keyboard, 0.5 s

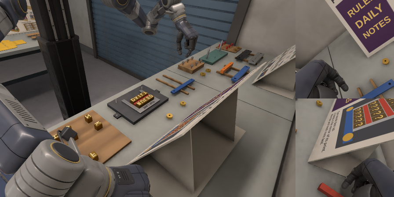R -25 421 184, 0 100 -1, 88 0 47, 14, tips 15 27 124, 15 67 125, 6 44 74, -10 40 66, -22 39 59. L 179 281 744, 0 100 0, -74 0 67, 10, tips 15 -29 124, 15 -64 125, 6 -43 74, -10 -40 66, -21 -39 60. Base. Camera 1305, 3 59 81, 100 -5 0

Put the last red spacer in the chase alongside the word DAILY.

R> f16
